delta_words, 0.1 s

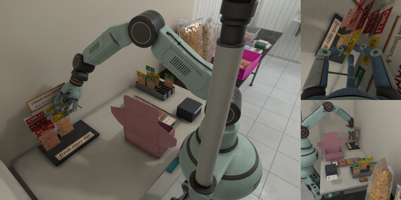R -398 623 697, -46 84 -27, -76 -22 62, 22, tips 0 -19 147, 16 9 146, -16 9 147. Base. Camera 837, 1 62 78, 100 -1 0

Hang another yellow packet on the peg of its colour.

R right 2 up 5 away 2 open 1t500500499i500500500m501500500 B500500500
